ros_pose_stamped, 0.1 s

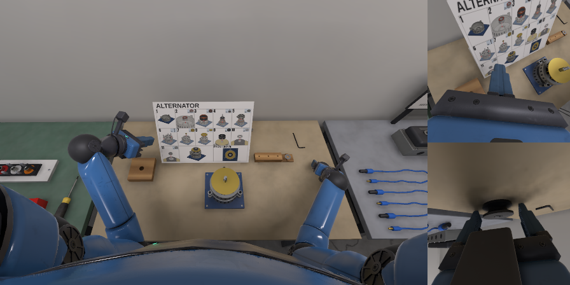R 526 -478 22, 63 -28 -72, 41 91 0, 78. L 456 264 267, 59 -38 -71, -53 -85 1, 0. Base. Camera 100 5 849, 53 4 -84, 8 -100 0
right_pose: {position: {x: 0.5263, y: -0.4776, z: 0.0217}, orientation: {x: 0.195, y: 0.908, z: -0.078, w: 0.363}}
right_gripper: {position: 0.0779}
left_pose: {position: {x: 0.4562, y: 0.2637, z: 0.2667}, orientation: {x: 0.889, y: -0.256, z: 0.365, w: 0.108}}
left_gripper: {position: 0.0000}
base: {forward: 0.0000, left: 0.0000, turn_left: 0.000}

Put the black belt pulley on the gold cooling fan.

right_pose: {position: {x: 0.5253, y: -0.4777, z: 0.0198}, orientation: {x: 0.195, y: 0.908, z: -0.078, w: 0.364}}
left_pose: {position: {x: 0.4562, y: 0.2639, z: 0.2667}, orientation: {x: 0.889, y: -0.256, z: 0.365, w: 0.108}}
left_gripper: {position: 0.0002}
base: {forward: 0.0001, left: 0.0001, turn_left: 0.000}
